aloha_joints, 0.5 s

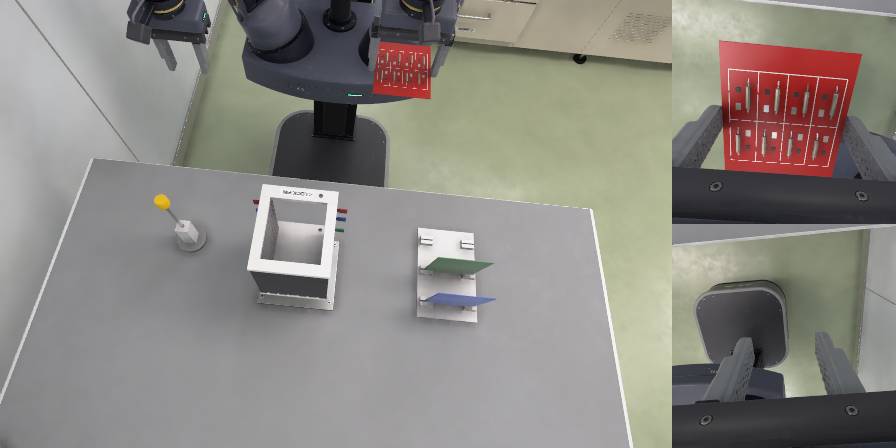R joints -45 -2 -36 107 -21 79 13, 349 -252 1087, 0 0 -100, 0 -100 0, 50. L joints -54 4 -25 103 -16 84 33, 334 134 1123, 0 0 -100, 1 -100 0, 99. Torso joints 505. Base. Camera 876 41 1665, -39 0 -92, -9 99 4
[-0.947, 0.064, -0.435, 1.800, -0.279, 1.460, 0.571, 0.90, -0.778, -0.028, -0.629, 1.859, -0.368, 1.376, 0.233, 0.45, 0.505, 0.000, 0.000, 0.000]

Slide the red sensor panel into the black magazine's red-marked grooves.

[-0.954, 0.051, -0.430, 1.807, -0.284, 1.466, 0.582, 0.86, -0.783, -0.044, -0.622, 1.867, -0.376, 1.384, 0.244, 0.45, 0.505, 0.081, -0.004, 0.004]
